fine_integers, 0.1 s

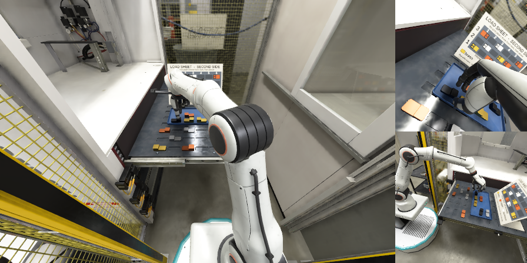R 725 282 86, 0 2 -100, 100 5 0, 34, tips 21 38 177, 34 94 178, 9 94 177, -14 58 92, -31 56 82. Base. Head 0 42. Camera 25 158 562, 74 0 -67, 0 -100 0
72459,28243,8629,-21521,-22723,-153,3424,2133,3843,17653,3376,9394,17781,891,9400,17749,-1403,5777,9228,-3083,5637,8197,0,0,0,20,7316

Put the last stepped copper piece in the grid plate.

76201,25415,8399,-21344,-23139,-218,3447,2144,3828,17656,3373,9349,17779,886,9354,17745,-1402,5679,9347,-2982,5631,8343,-10,-2,-1,22,7314
